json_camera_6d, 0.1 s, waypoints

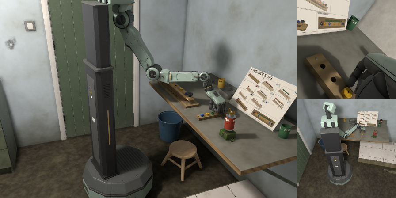R 462 98 1752, -1 91 41, 63 32 -70, 18, tips 22 30 129, 23 82 130, 8 52 90, -13 48 80. Base. Camera 854, 2 -90 -43
{"arm": {"position": [0.462, 0.098, 1.752], "rotation": [0.775, -0.257, 0.577, 0.632, 0.324, -0.704], "gripper": 0.018, "thumb": [0.022, 0.030, 0.129], "index": [0.023, 0.082, 0.130], "middle": [0.008, 0.052, 0.090], "ring": [-0.013, 0.048, 0.080]}, "base": [0.000, 0.000, 0.000]}

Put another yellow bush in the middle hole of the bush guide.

{"arm": {"position": [0.462, 0.097, 1.753], "rotation": [0.774, -0.266, 0.575, 0.633, 0.317, -0.706], "gripper": 0.010, "thumb": [0.022, 0.035, 0.129], "index": [0.024, 0.077, 0.130], "middle": [0.008, 0.052, 0.090], "ring": [-0.013, 0.048, 0.080]}, "base": [0.000, 0.000, -0.001]}
